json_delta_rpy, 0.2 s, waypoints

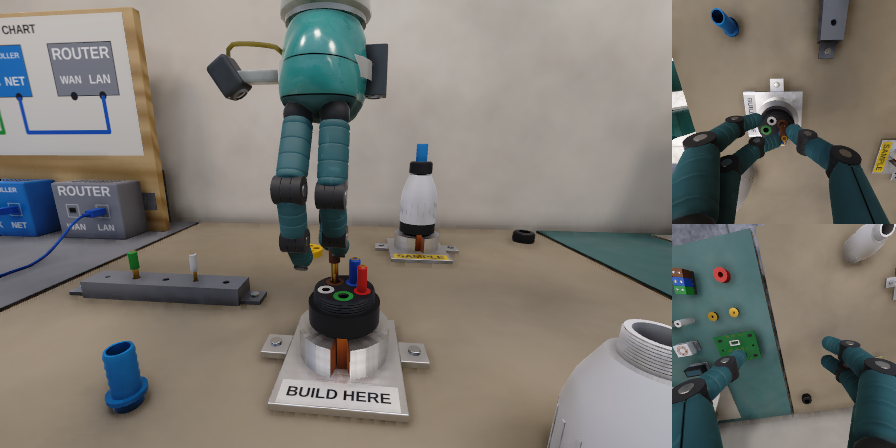R 449 -309 1060, 0 -1 -100, 13 99 -1, 83, tips 0 -51 145, 12 49 147, -12 50 147. L 418 38 948, -1 0 -100, 100 -7 -1, 14, tips 0 11 145, 12 -31 146, -12 -9 144. Base. Head 6 14. Camera 196 9 1015, 96 9 -25, 10 -100 0

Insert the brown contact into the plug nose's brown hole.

{"right": {"position": {"x": -0.2, "y": 0.2, "z": -0.1}, "thumb": {"thumb_x": 0.0, "thumb_y": -0.2, "thumb_z": 0.0}, "index": {"index_x": 0.0, "index_y": 0.4, "index_z": 0.0}, "middle": {"middle_x": 0.0, "middle_y": 0.4, "middle_z": 0.0}}, "left": {"position": {"x": -1.0, "y": -0.1, "z": -6.0}, "rotation": {"roll": -0.1, "pitch": 0.0, "yaw": 0.0}, "grip": 0.00, "thumb": {"thumb_x": 0.0, "thumb_y": -2.4, "thumb_z": -1.6}, "index": {"index_x": 0.0, "index_y": -0.2, "index_z": 0.0}, "middle": {"middle_x": 0.0, "middle_y": 4.1, "middle_z": -1.5}}, "base": {"forward": -0.2, "left": -0.2, "turn_left": 0.0}}
